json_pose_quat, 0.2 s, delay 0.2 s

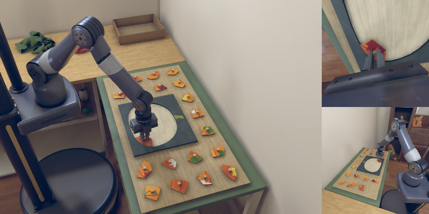R 338 -405 846, 0 0 -100, 99 -13 0, 11. Base. Camera -106 -1264 1915, 39 63 -67, 85 -53 0
{"arm": {"position": [0.338, -0.405, 0.846], "rotation": [0.000, 0.751, 0.660, 0.002], "gripper": 0.011}, "base": [0.000, 0.000, 0.000]}

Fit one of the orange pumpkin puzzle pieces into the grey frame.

{"arm": {"position": [0.337, -0.405, 0.844], "gripper": 0.027}}
